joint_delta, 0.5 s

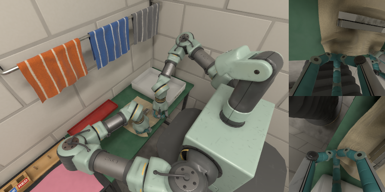R joints 102 30 -128 128 -118 69 -102, 355 -143 835, -4 0 -100, 100 0 -4, 1, tips 0 -8 142, 8 4 142, -8 3 142. L joints 83 24 -98 123 -126 82 25, 358 4 858, -5 -25 -97, 63 -76 17, 0, tips 0 8 143, 6 -3 143, -4 -2 143. Torso joints 347. Base. Camera 49 362 1625, 45 -53 -72, -78 -62 -3

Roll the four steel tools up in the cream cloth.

R547511519486570516439521t500521486i472485476m527486477 L531502517460552510447533t500477483i470517471m529517471 B500500500
